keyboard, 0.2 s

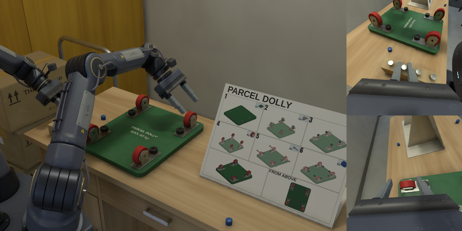R 42 685 1268, 65 68 -33, -59 17 -79, 66. L -386 733 1330, 73 64 -23, -30 -1 -96, 14. Base. Camera 1550, -1 50 87, 100 2 0

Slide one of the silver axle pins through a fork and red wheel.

L> r10 x14
